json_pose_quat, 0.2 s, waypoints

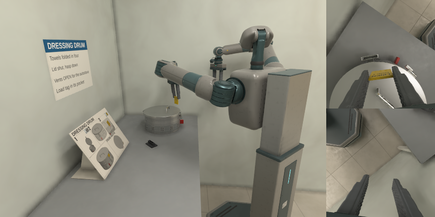R 547 -262 331, 0 0 -100, 100 0 0, 50. L 729 19 242, -1 -13 -99, -100 -1 1, 49. Base. Camera -567 997 667, 80 -52 -31, -56 -83 -4
{"right": {"position": [0.547, -0.262, 0.331], "rotation": [0.000, -0.709, -0.706, 0.000], "gripper": 0.050}, "left": {"position": [0.729, 0.019, 0.242], "rotation": [0.051, 0.708, -0.703, 0.045], "gripper": 0.049}, "base": [0.000, 0.000, 0.000]}

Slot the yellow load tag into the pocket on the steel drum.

{"right": {"position": [0.548, -0.262, 0.331]}, "left": {"position": [0.759, -0.008, 0.219], "rotation": [0.047, 0.709, -0.702, 0.049], "gripper": 0.044}}
